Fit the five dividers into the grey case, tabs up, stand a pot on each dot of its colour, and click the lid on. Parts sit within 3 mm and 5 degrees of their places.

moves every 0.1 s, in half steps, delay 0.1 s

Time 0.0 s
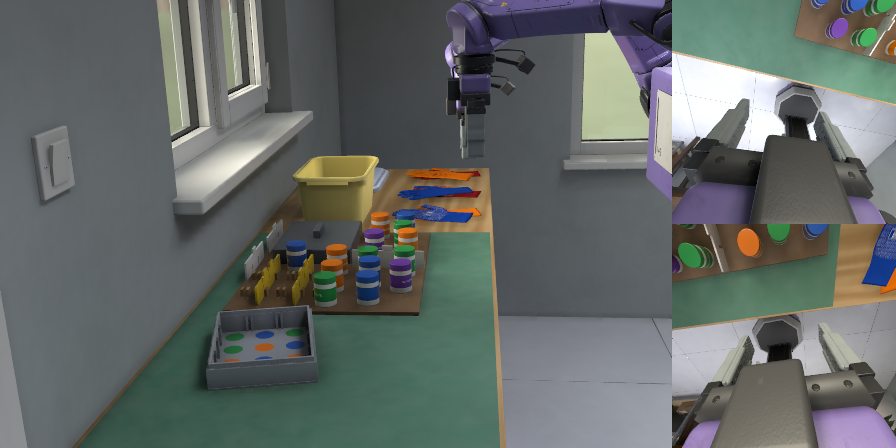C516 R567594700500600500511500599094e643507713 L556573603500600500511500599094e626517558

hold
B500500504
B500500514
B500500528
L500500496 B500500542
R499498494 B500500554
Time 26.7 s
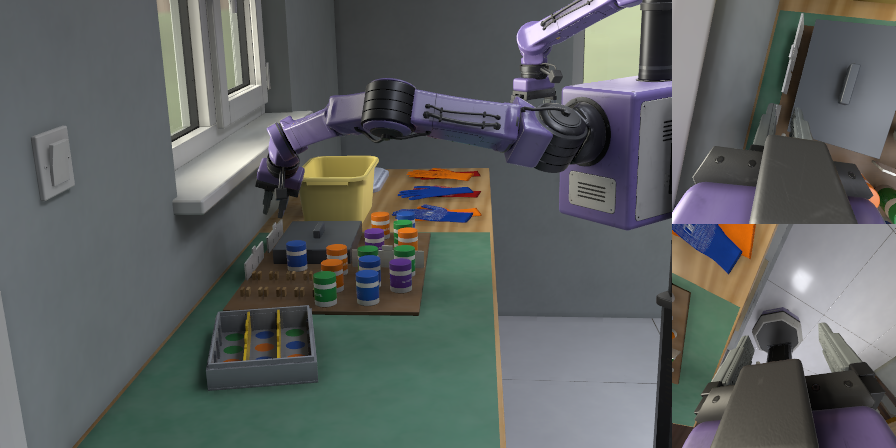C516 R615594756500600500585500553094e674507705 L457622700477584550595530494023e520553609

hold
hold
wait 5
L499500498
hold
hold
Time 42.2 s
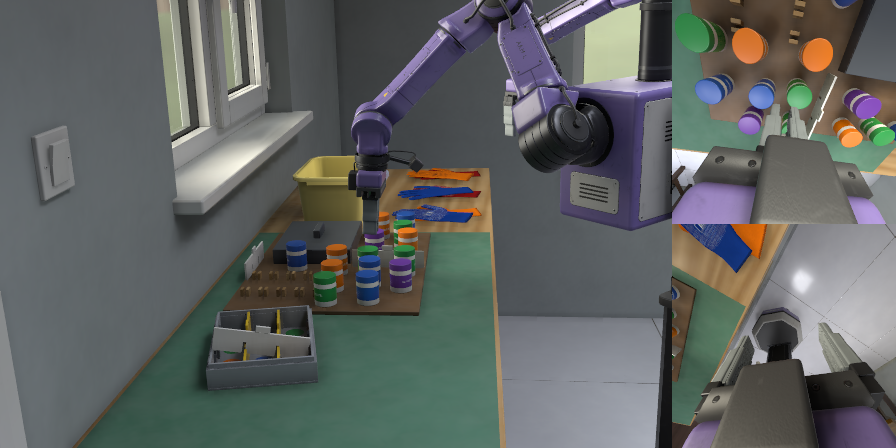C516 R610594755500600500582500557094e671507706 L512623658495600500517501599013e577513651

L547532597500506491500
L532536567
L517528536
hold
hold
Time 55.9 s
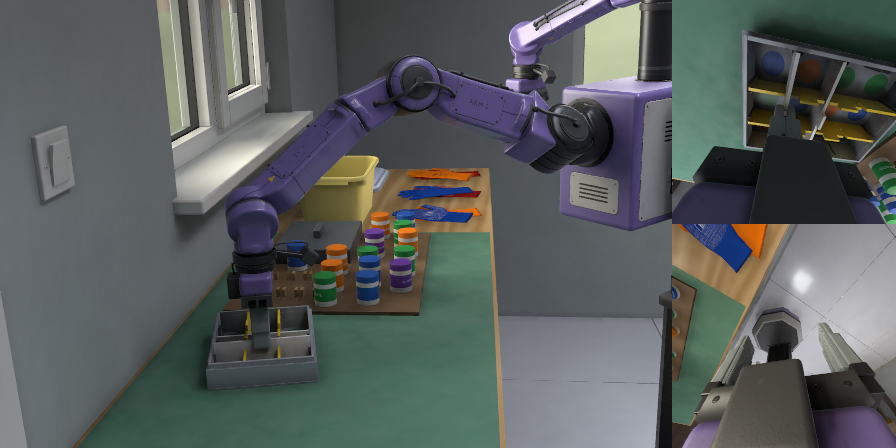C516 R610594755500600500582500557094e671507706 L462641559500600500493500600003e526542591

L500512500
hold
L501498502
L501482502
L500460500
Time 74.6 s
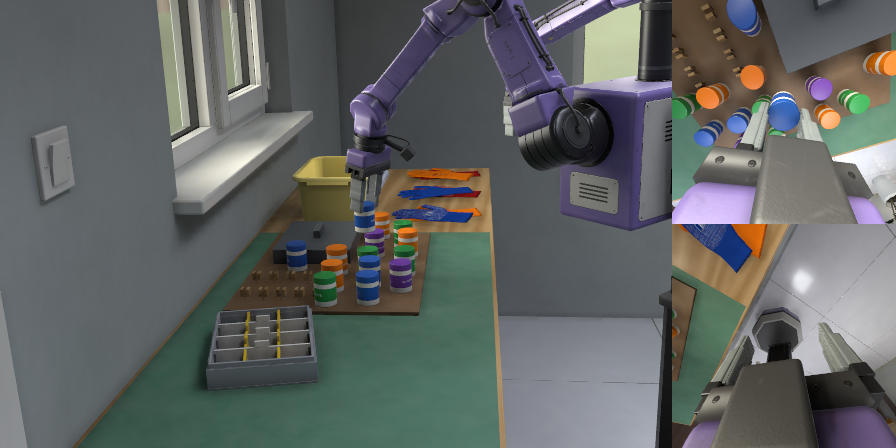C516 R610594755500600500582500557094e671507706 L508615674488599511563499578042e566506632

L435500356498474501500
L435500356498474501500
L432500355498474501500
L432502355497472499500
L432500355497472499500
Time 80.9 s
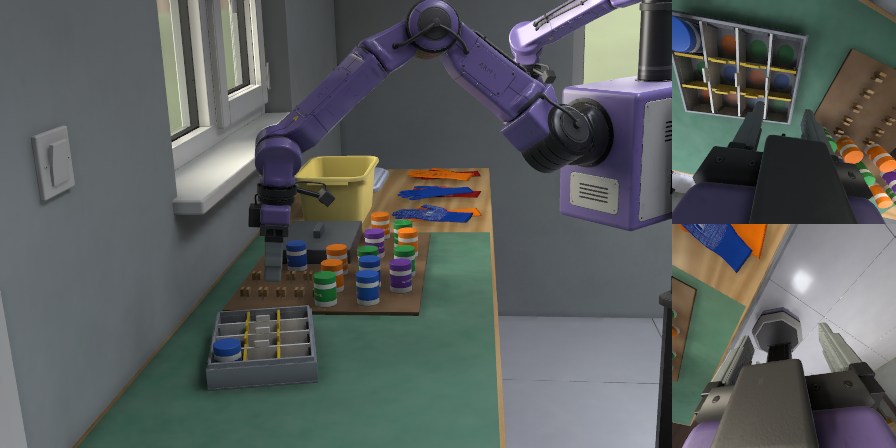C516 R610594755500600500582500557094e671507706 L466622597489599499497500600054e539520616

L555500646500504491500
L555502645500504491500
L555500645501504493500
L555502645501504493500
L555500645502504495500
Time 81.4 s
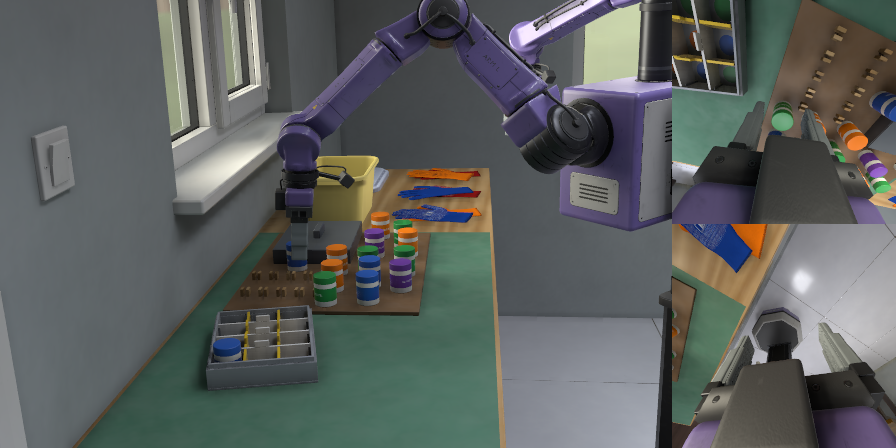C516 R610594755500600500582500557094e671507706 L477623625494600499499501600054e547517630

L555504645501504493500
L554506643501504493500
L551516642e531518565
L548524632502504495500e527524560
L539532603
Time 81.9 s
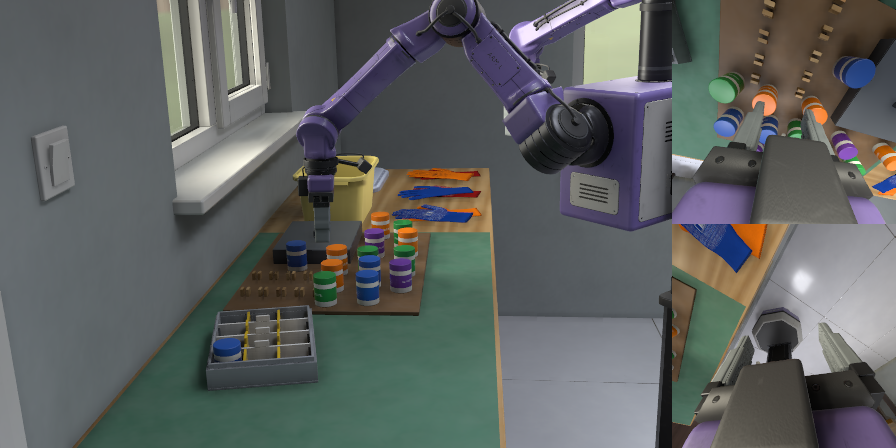C516 R610594755500600500582500557094e671507706 L487623653498600499502501600054e555518643

L527534569
L516528537
hold
L501506506502500499500
hold
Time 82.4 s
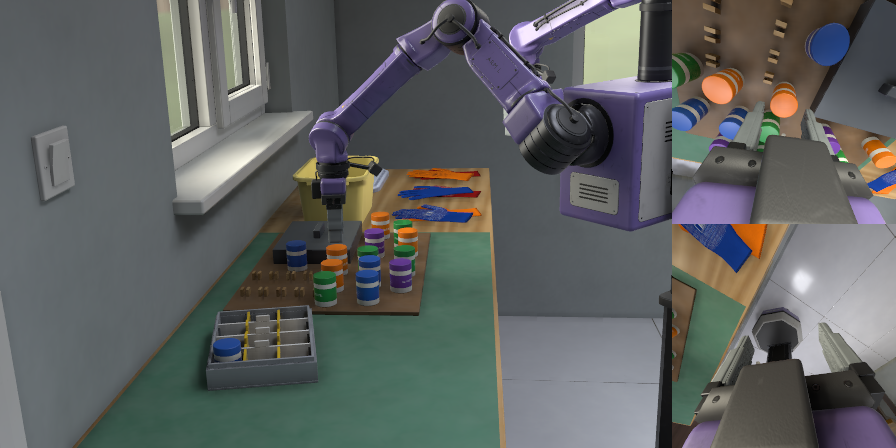C516 R610594755500600500582500557094e671507706 L492629667500600500503500600054e557522650

L500500500
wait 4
L499500498
hold
hold
L499506498
L501514497
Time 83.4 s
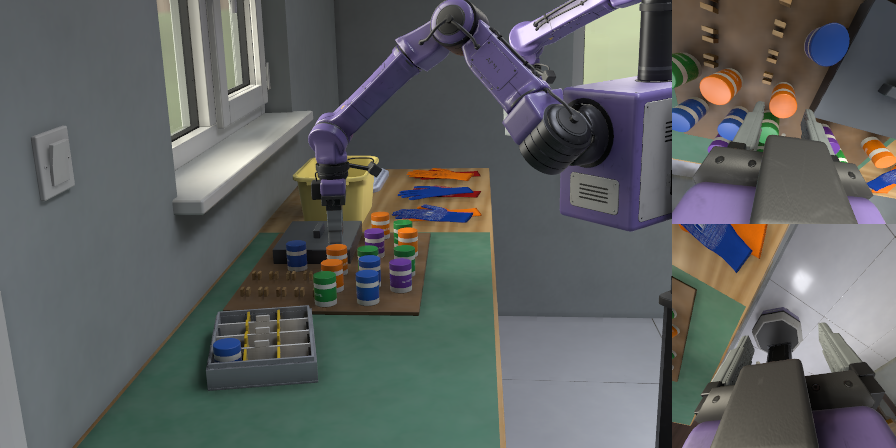C516 R610594755500600500582500557094e671507706 L492629667500600500503500600054e556522650

L501526497
L501534497
L499534498
L500528500
hold
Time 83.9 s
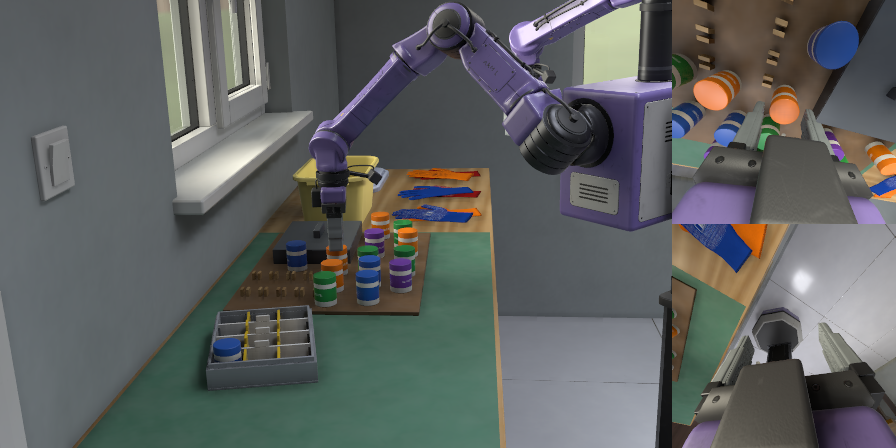C516 R610594755500600500582500557094e671507706 L492634667500600500503500600054e554524650

hold
hold
L502500499500500500460
L500500500500500500460
L500500500500500500460
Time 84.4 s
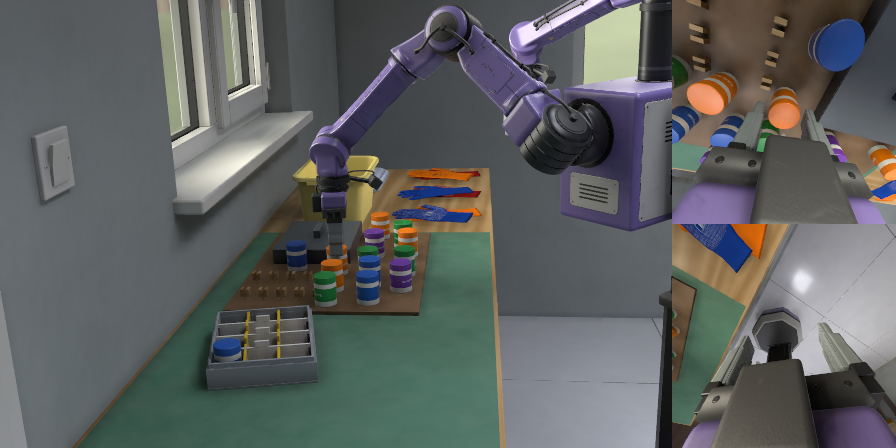C516 R610594755500600500582500557094e671507706 L492636667500600500503500600046e553525651

L500500500500500500490
L500498500500500500490
L500484500500500500490
L499466498
L496432491500504500500
L491406478500508500500
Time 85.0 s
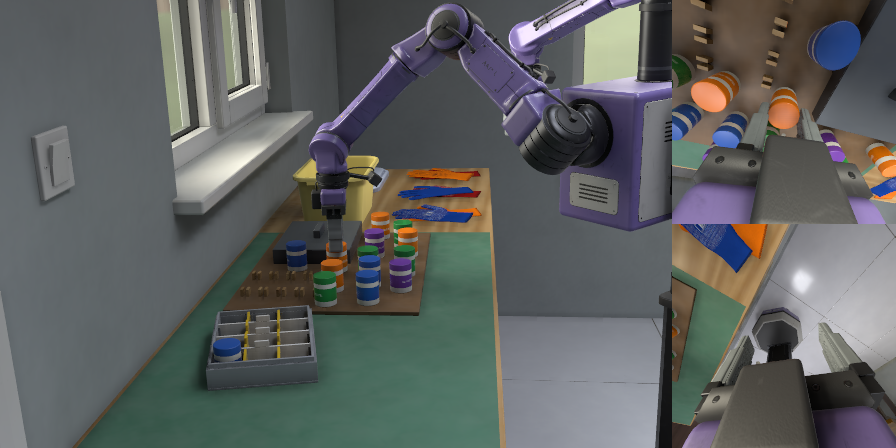C516 R610594755500600500582500557094e671507706 L492633667500600500503500600042e554524650

L478398446500514500500
L464410413500518500500e502458445
L452438383499522498500
L444462367499524498500
L442480362497524499500
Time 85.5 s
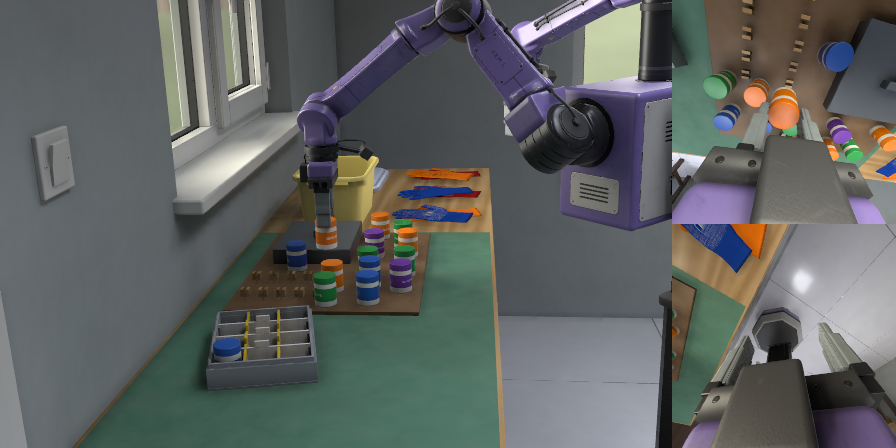C516 R611594755500600500582500557094e671507706 L488617656500600501512499599042e556516641

L440490358498526501500
L442496357498526501500
L441500355498528501500
L441500355500528500500
L441502355500528500500
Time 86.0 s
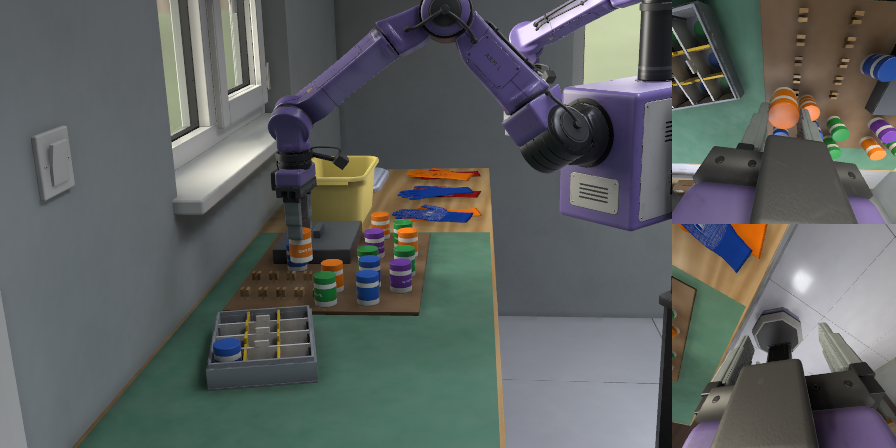C516 R610594755500600500582500557094e671507706 L475615626500600500531500595042e547515626

L442502357500528500500
L442500357498528501500
L440500358498528501500
L439500356499526503500
L441502355499526503500
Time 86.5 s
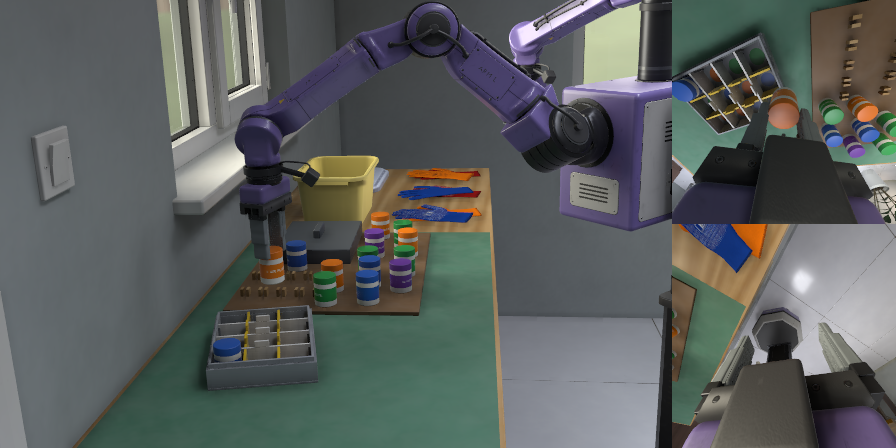C516 R610594755500600500582500557094e671507706 L463615599501600500548499587042e537521609

L441504355499526503500
L443510359498524501500
L444514367498522501500
L455522393498516501500
L468526424498512501500
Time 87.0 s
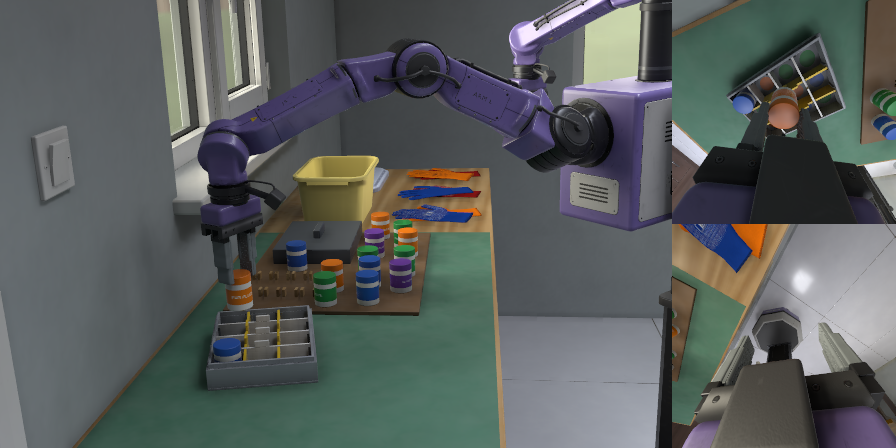C516 R610594755500600500582500557094e671507706 L451616572501600500562499578042e529535593

L484520457
L492510479
L497502493
hold
hold
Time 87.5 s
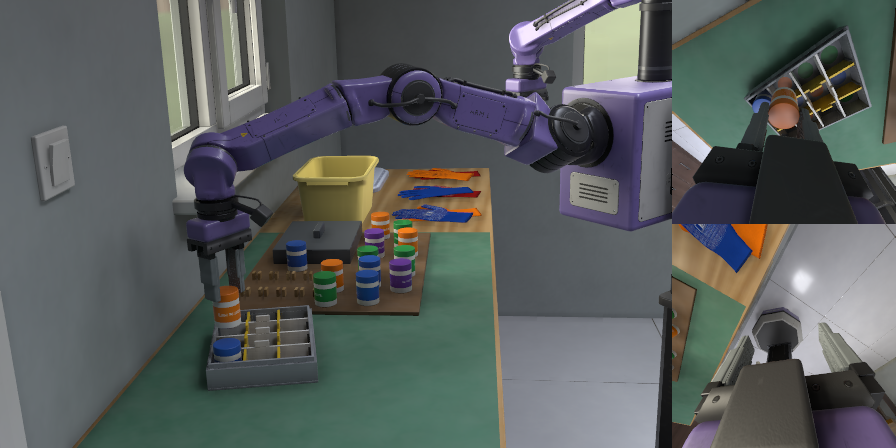C516 R610594755500600500582500557094e671507706 L448619564500600500565500576042e526544587

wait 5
L501498502
hold
hold
L501500502
hold
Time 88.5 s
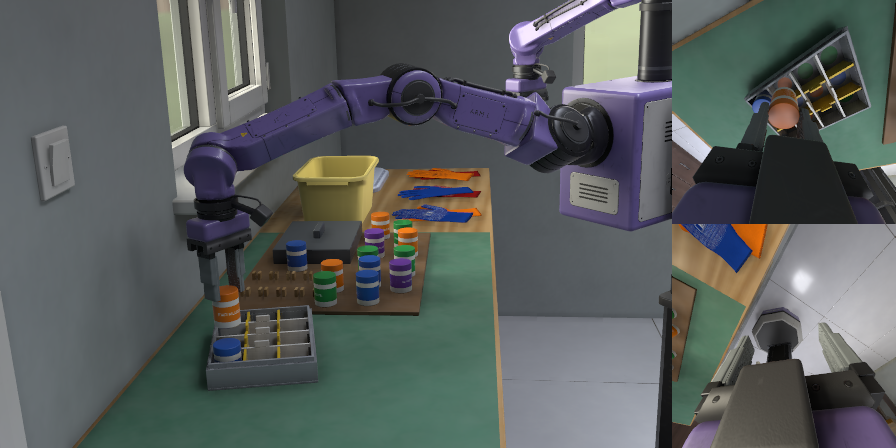C516 R610594755500600500582500557094e671507706 L448619564500600500565500576042e526544587

hold
L501510502
L501524502501500502500
L501550502
L501572502501502502500
L501580502
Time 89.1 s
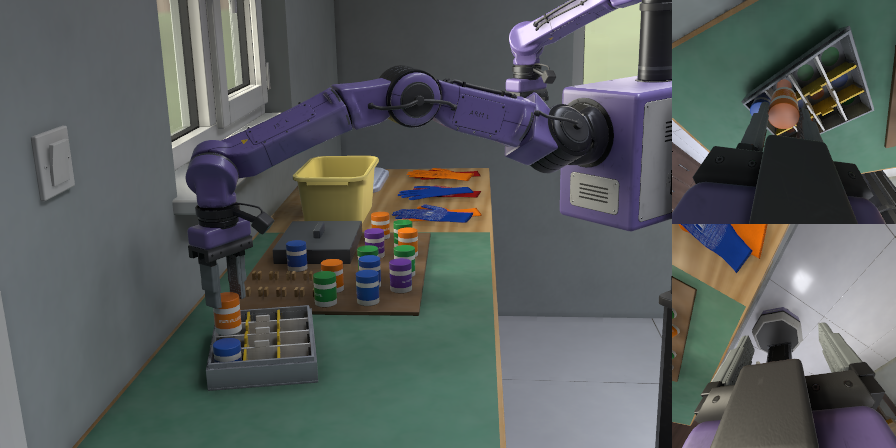C516 R610594755500600500582500557094e671507706 L448624565500600500565500576042e526545587

L500576500
L500558500
L500540500500500500510
L500522500500500500508
hold
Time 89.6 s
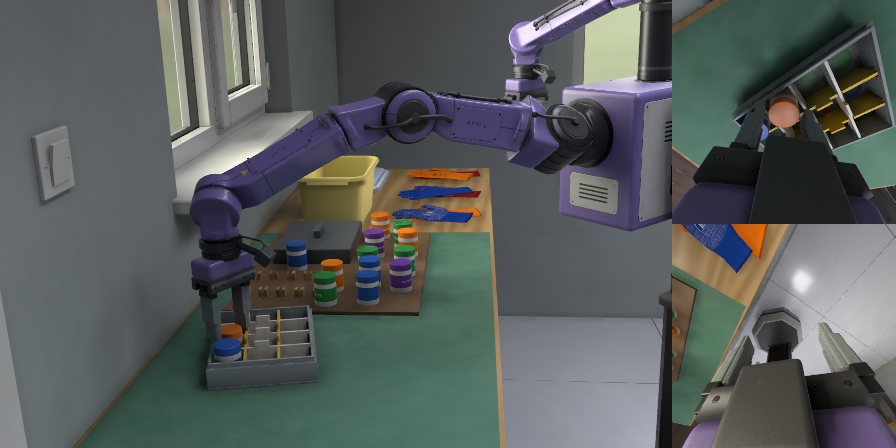C516 R610594755500600500582500557094e671507706 L448636565500600500566500575052e524552587

hold
L500498500
L500484500
L503468505
L518454529
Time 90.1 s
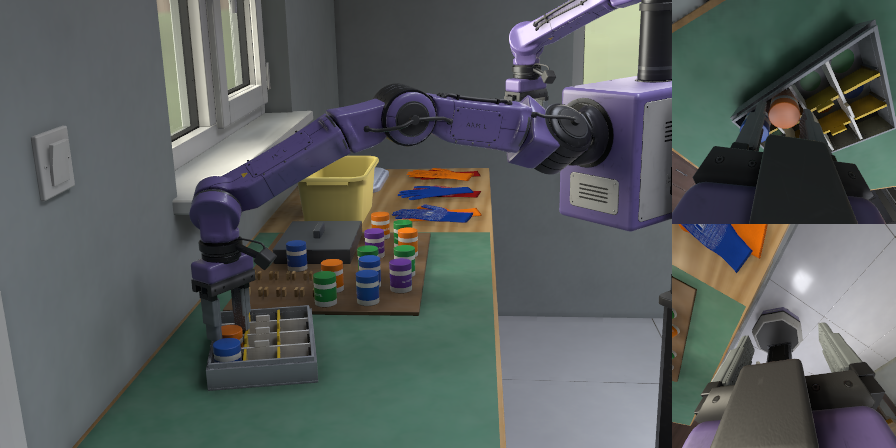C516 R610594755500600500582500557094e671507706 L448636565500600500566500575050e524552586

L535446559500500500504e523406542
L553452587
L569464606
L576478616
L581488621
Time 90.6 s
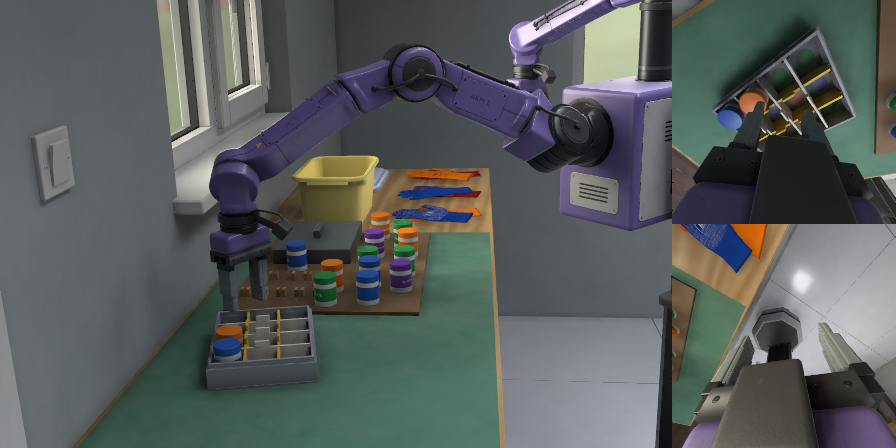C516 R610594755500600500582500557094e671507706 L456628578499600500566501575054e528536594

L580496624
L580498628
L580500628
L580500628
L580500628
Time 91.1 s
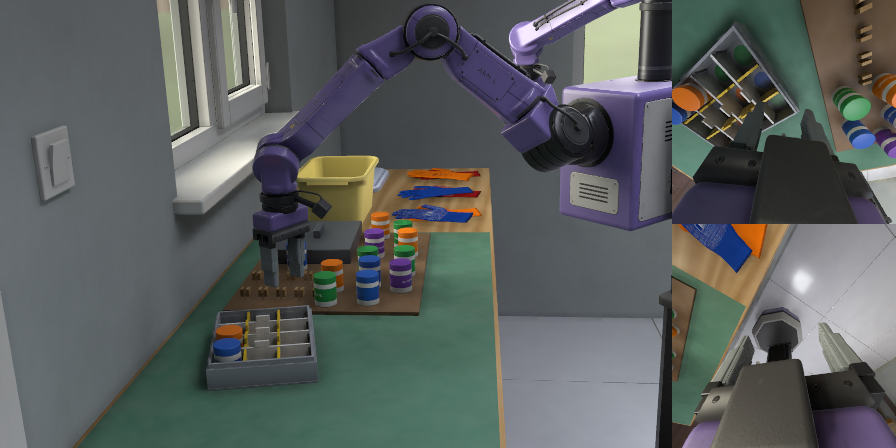C516 R610594755500600500582500557094e671507706 L471627602499600500566501575054e537521607

L580500628
L580500628
L580502628
L579502626
L579502626
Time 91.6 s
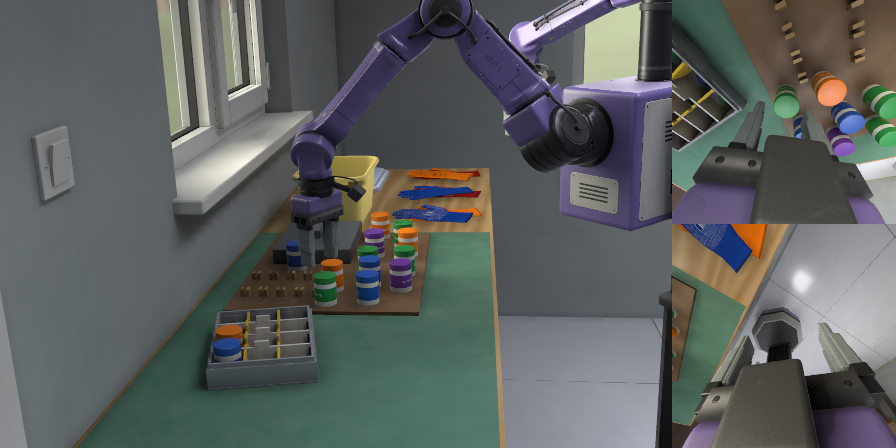C516 R610594755500600500582500557094e671507706 L486627626499600500566501575054e546514620

L579500626502502499500e554486570
L579502626e555490567
L577502623
L572506616
L561510595
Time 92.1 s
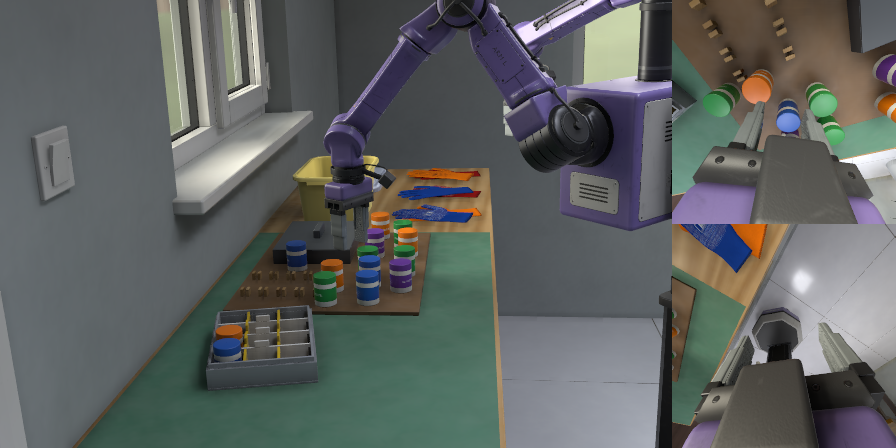C516 R610594755500600500582500557094e671507706 L502627651499600500566501575054e557511634

L545512569
L526510541
hold
hold
hold
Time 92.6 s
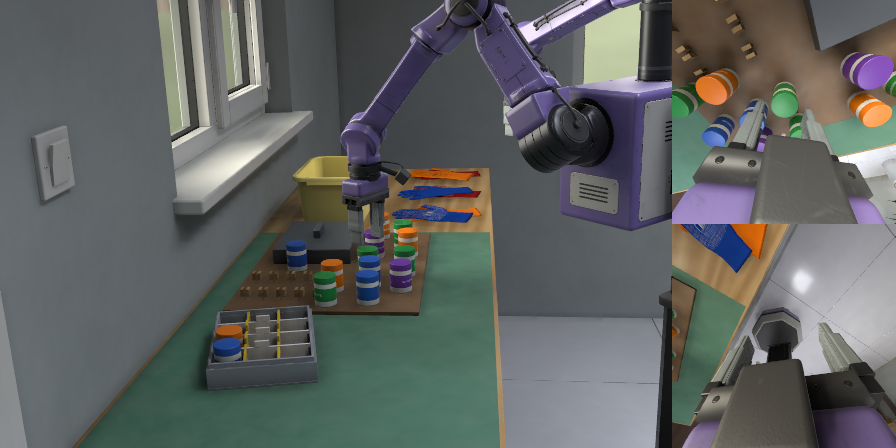C516 R610594755500600500582500557094e671507706 L509629662500600500566500575054e562512640

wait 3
L500506500
L500516500
L501528502499500498500
L499536503
L498534501
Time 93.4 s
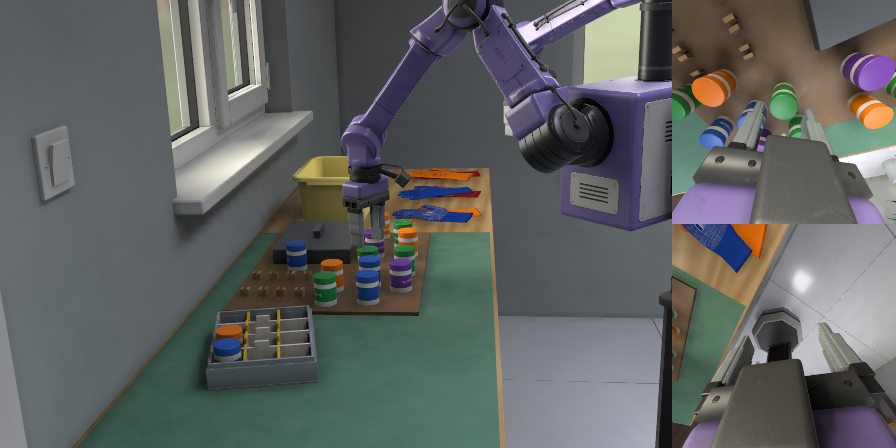C516 R610594755500600500582500557094e671507706 L509631662500600500566500575054e560513641

L500526500
L500516500
hold
hold
L500500500500500500460
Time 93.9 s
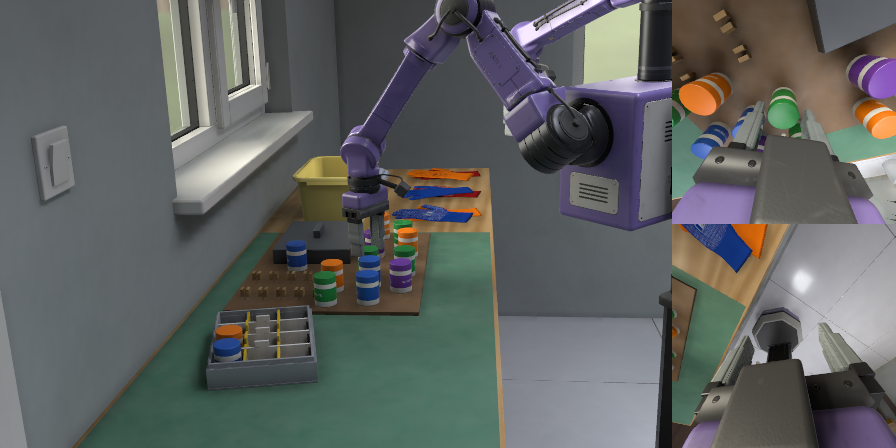C516 R610594755500600500582500557094e671507706 L509636662501600500566500575054e557516642

L500500500500500500460
L502500499500500500460
L500500500500500500490
L500498500500500500490
L500486500500500500490
L500468500
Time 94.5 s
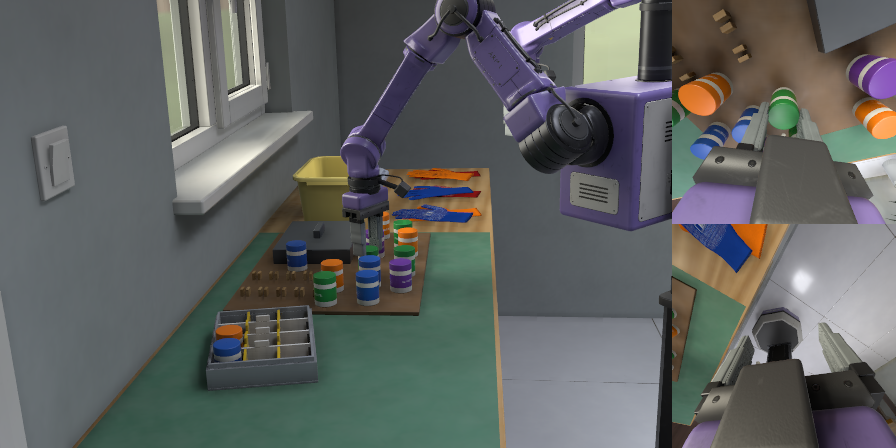C516 R610594755500600500582500557094e671507706 L509636662501600500566500575042e557516642

L499434498
L496408491
L477400467
L456410437
L434434410e491482449
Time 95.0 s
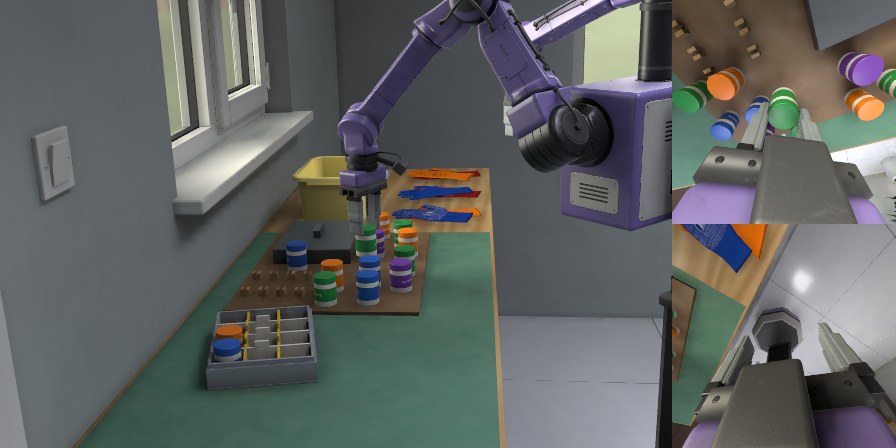C516 R611594755500600500582500557094e671507706 L507622660500600500566500575042e563510638

L422458393
L416478383
L416490381
L415496379
L414500377
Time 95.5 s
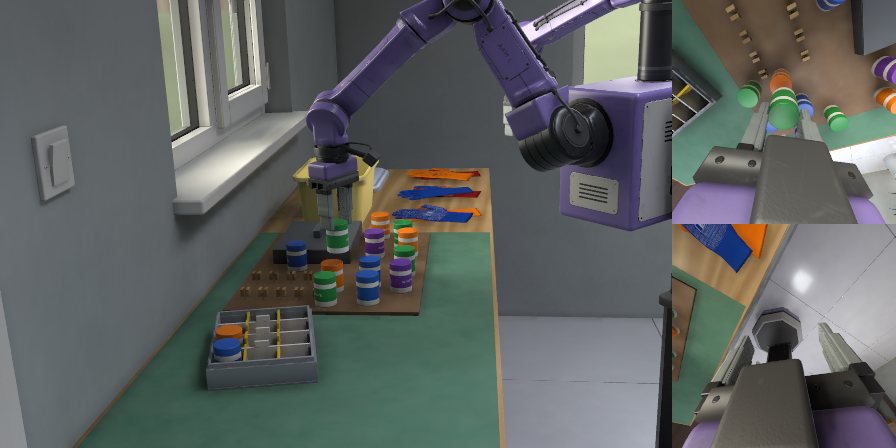C516 R610594755500600500582500557094e671507706 L493615642501600501566499575042e558508627

L414500377
L414502377
L415500379
L415500379499498503500
L413500380
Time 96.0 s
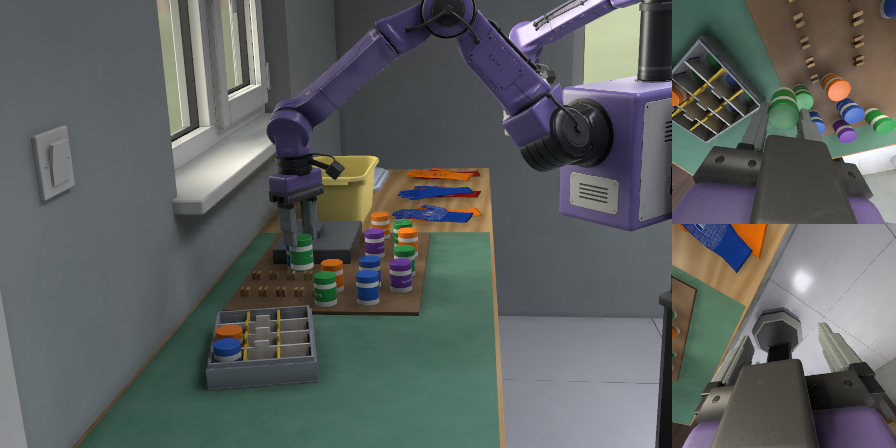C516 R610594755500600500582500557094e671507706 L475615616501600500566499575042e546513615

L412502378
L412502378
L415504379
L416510383
L420516390
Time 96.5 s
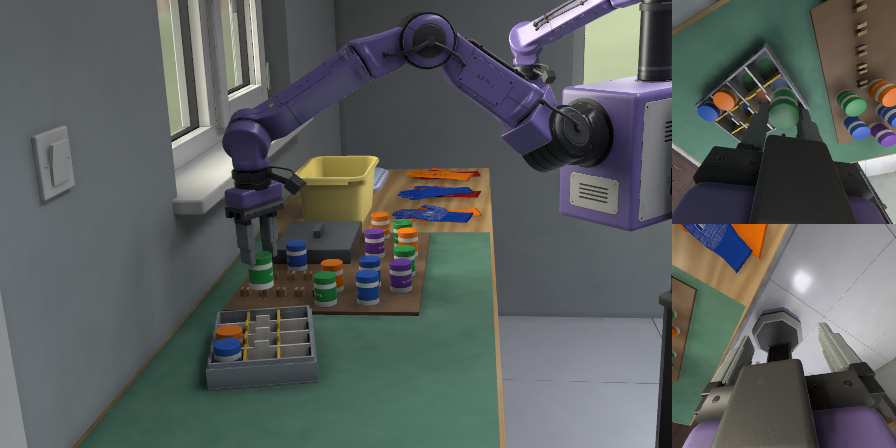C516 R610594755500600500582500557094e671507706 L458615593501600501566499575042e535524603

L437522411
L456526437
L474520466
L489510486
hold
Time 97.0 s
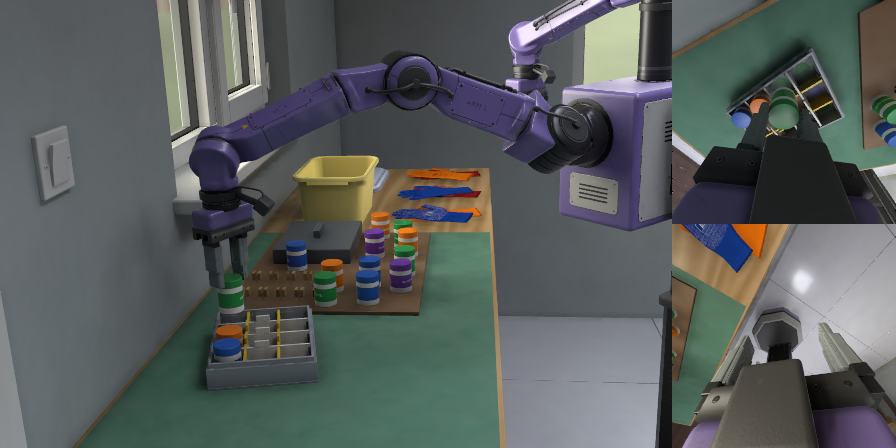C516 R610594755500600500582500557094e671507706 L447619579500600500566500575042e526539594

hold
hold
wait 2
L500512500
L499526498499498498500
L499546498
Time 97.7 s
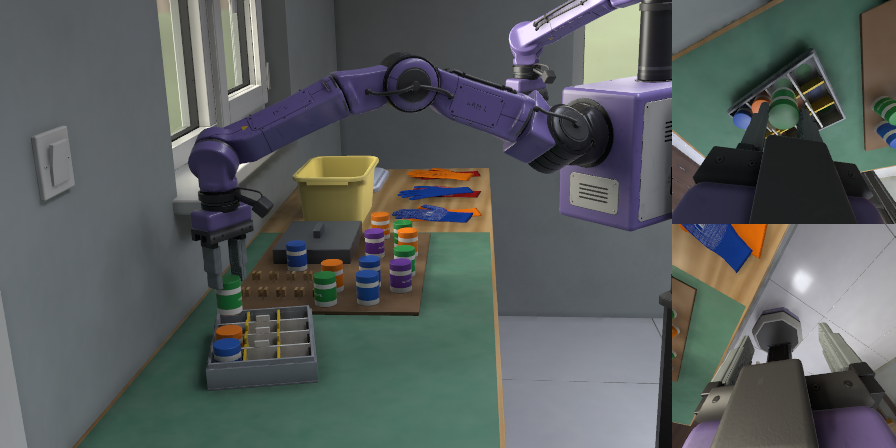C516 R610594755500600500582500557094e671507706 L447620578500600500566500575042e526540594

L499564498
L499574498500500500500
L499576498
L500562500
L500546500500500500510
